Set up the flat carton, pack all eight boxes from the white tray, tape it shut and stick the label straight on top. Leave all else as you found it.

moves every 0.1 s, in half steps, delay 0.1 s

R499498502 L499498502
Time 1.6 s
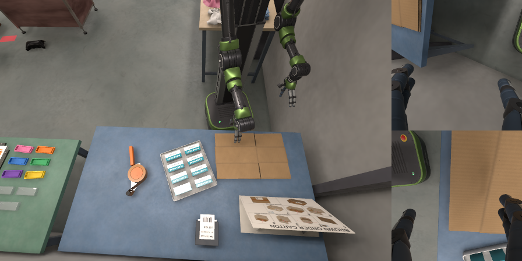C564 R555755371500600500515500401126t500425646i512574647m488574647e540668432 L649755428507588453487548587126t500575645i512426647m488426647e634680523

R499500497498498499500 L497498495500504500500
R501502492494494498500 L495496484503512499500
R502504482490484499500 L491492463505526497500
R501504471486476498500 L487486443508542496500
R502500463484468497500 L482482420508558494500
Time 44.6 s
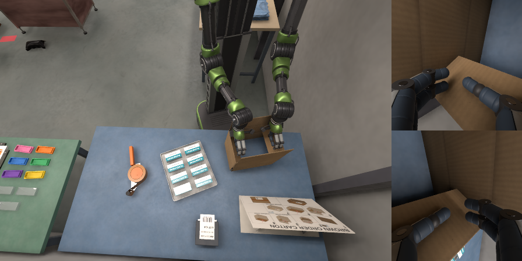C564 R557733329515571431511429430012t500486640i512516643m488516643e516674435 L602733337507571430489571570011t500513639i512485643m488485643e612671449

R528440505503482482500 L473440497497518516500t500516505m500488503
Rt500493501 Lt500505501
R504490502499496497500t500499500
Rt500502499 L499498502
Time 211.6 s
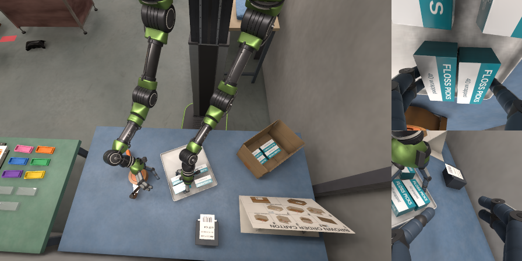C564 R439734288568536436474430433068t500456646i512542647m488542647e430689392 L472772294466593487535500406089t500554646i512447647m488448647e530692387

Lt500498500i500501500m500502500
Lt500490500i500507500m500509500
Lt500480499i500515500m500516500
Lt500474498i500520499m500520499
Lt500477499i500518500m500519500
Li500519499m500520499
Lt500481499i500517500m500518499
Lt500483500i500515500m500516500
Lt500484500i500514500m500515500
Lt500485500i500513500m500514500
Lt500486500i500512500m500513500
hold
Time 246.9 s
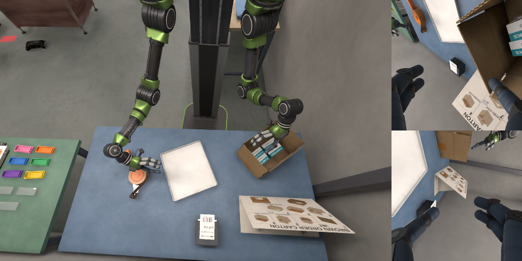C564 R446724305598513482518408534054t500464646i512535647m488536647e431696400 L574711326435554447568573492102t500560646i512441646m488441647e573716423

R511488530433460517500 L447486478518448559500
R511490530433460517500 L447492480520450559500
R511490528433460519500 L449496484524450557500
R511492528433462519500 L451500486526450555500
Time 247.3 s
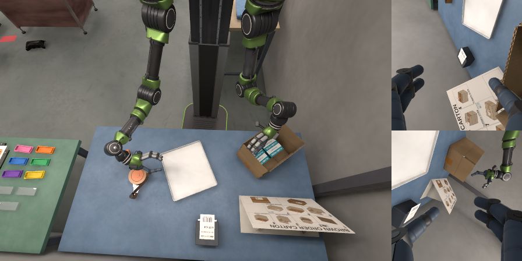C564 R448722311598520500514431571054t500464646i512535647m488536647e432698403 L564708321438538432537591517102t500560646i512441646m488441647e570717426

R509494524433462519500 L454504490530452555500
R509496522433464517500 L456508494534452555500
R509496522433464517500 L458510498538454554500
R509498522433464517500 L458512500542456552500
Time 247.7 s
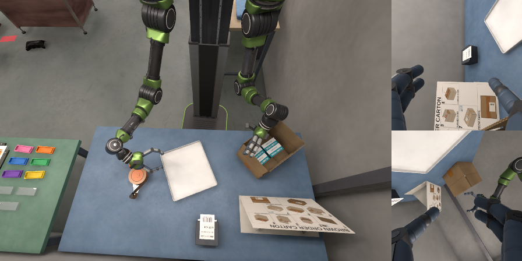C564 R449722315594533511501466594054t500464646i512535647m488536647e433700405 L556709319448532421497592539102t500560646i512441646m488441647e569718429

R509498520433464517500 L460512502544458550500
R509500518431466517500 L462510504546458548500
R509500518431468517500 L462510508548458546500
R509502518431468519500 L461510512550460546500
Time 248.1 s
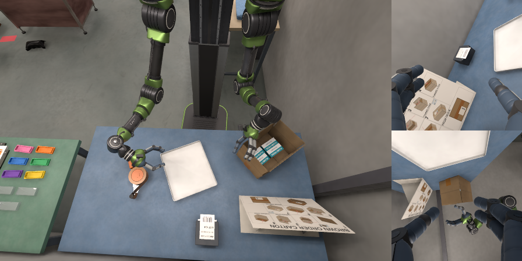C564 R451722318587548514482505598054t500464646i512535647m488536647e435703408 L549711319459540418459572556102t500560646i512441646m488441647e568718430

R509502516431468519500 L463508514554462544500
R509504514431468517500 L465506517556464542500
R509504514431468517500 L465504519558464540500
R509504512429470517500 L467504523560466539500
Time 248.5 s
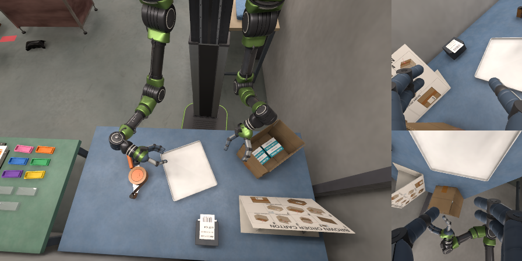C564 R452723321578562506461540583054t500464646i512535647m488536647e436705411 L543713321465556425430538561102t500560646i512441646m488441647e567717427

R509504512429470517500 L467500525563468537500
R511506512429472517500 L469498529565468533500
R511506512429472519500 L471496531567470531500
R511506512427472519500 L471496533569472531500
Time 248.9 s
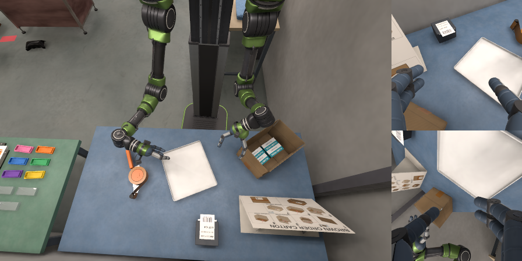C564 R453725322571569491444565552054t500464646i512535647m488536647e439708416 L537714325465574442414500552102t500560646i512441646m488441647e567716422

R510504510431474517500 L473494531565474529500
R510504510437476515500 L475494529559476524500
R508504510449480512500 L481494525549480520500
R506502508462486508500 L485494519537486516500
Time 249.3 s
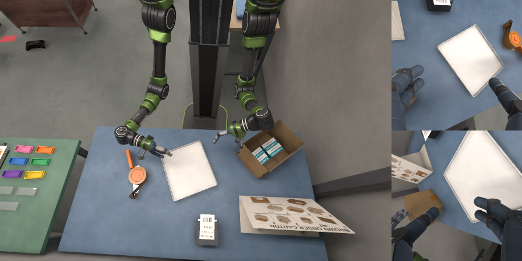C564 R455726324567569473431571514054t500464646i512535647m488536647e440710420 L532714331459585467410469531102t500560646i512441646m488441647e567715418

R504500504476492505500 L491496514524492509500
R504498504488496503500 L496498508512496504500
R502498502
hold
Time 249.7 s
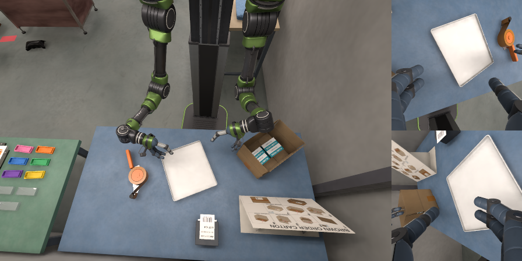C564 R455726324566567467429570500054t500464646i512535647m488536647e441711421 L530713333456587477411460522102t500560646i512441646m488441647e567715417

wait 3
R500500502
hold
hold
R500500502
hold
hold
R500498502
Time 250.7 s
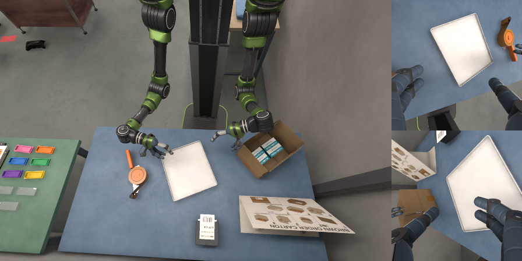C564 R455726324566567467429570500054t500464646i512535647m488536647e441711421 L530713333455586477411460522102t500560646i512441646m488441647e567715417

B501500505
B502501515
B504502528
B506503539
B508503550
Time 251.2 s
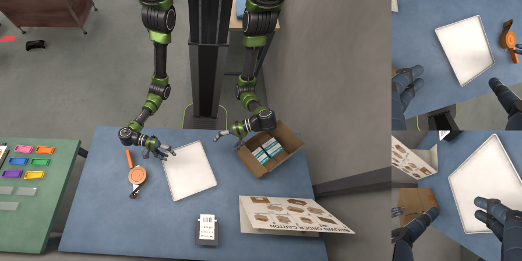C564 R463726320568567470429570496054t500464646i512535647m488536647e445711414 L538713333457587474410460517102t500560646i512441646m488441647e571715419

L504500500 B509504559
B510504567
B511505573
B511505578
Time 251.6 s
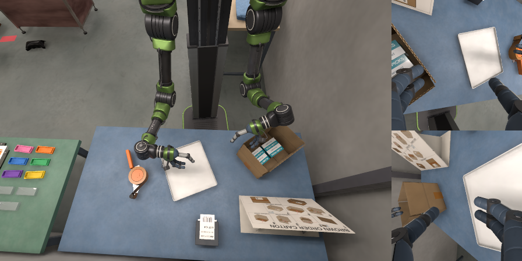C564 R492726309572567483431570483054t500464646i512535647m488536647e458711398 L563713335462586467408460500102t500560646i512441646m488441647e581715427

B512505580
B512505580
B512505579
B511505576
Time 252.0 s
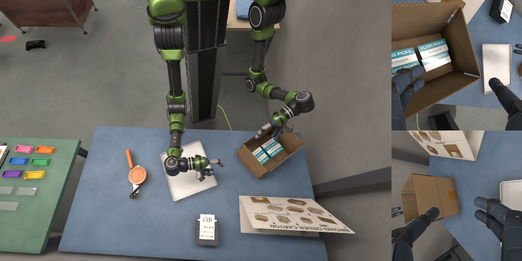C564 R531726303574567500436570468054t500464646i512535647m488536647e477711382 L594713345471586459411460479102t500560646i512441646m488441647e590715438

B511505571
B510505563
B508504555
B506503545
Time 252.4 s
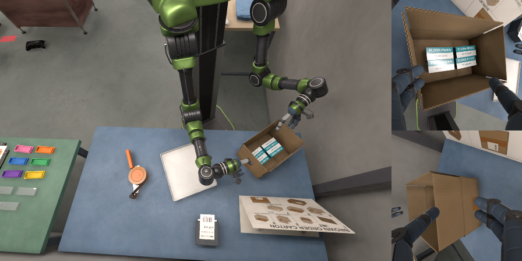C564 R565726306572567515444570456054t500464646i512535647m488536647e496711372 L619713359479586454417460462102t500560646i512441646m488441647e596715449

B505502534
B503501522
B501500510
hold
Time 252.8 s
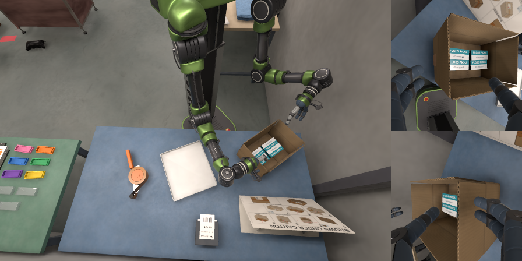C564 R580726309571568521448570451054t500464646i512535647m488536647e503711370 L628713368483586452420460455102t500560646i512441646m488441647e597715454

hold
R497502503500498500500 L493506501501500501500t500508500i500492501m500493500 B500500500
R496506504499496501500 L487518498504502504500t500512500i500490501m500489500
R491512506499494501500 L476536495507504510500t500510500i500491500
